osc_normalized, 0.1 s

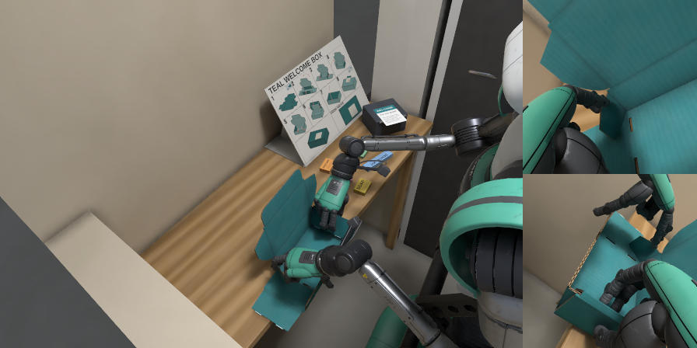R 386 -4 50, -1 7 -100, 5 100 7, 22, tips 16 29 124, 24 66 124, 5 66 124, -10 41 61, -22 40 55. L 389 188 56, 15 2 -99, -97 -17 -15, 96, tips 14 31 114, 23 -108 123, 6 -108 125, -10 -40 66, -21 -39 60. Base. Camera 108 590 910, 47 -54 -70, -82 -55 -13

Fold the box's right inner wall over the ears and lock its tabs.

[0.000, 0.000, 0.000, 0.000, 0.000, 0.000, 0.84, 0.000, 0.000, 0.000, 0.000, 0.000, 0.000, 0.001, -0.001, 0.006, 0.000, 0.000, 0.000, 0.000, 0.000, 0.000, -0.002, -0.011, -0.006, -0.009, -0.025, 0.011, -1.00, 0.000, 0.000, 0.000, 0.000, 0.011, 0.006, 0.002, -0.010, -0.006, 0.000, 0.000, 0.000, 0.000, 0.000, 0.000, 0.000, 0.000, 0.000]
